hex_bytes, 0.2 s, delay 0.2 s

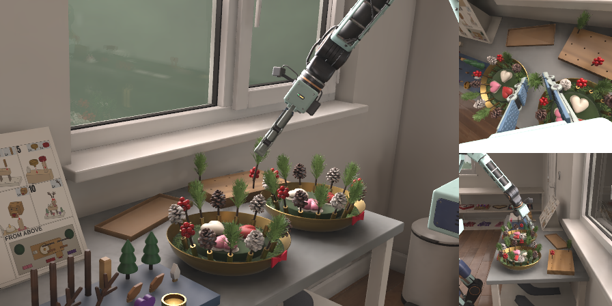R 106 385 1408, -53 85 -4, 13 13 98, 38. Base. Camera 596, 2 28 96, 100 -6 0

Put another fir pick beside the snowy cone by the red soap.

6BA61A8338508617D4BEA800800800
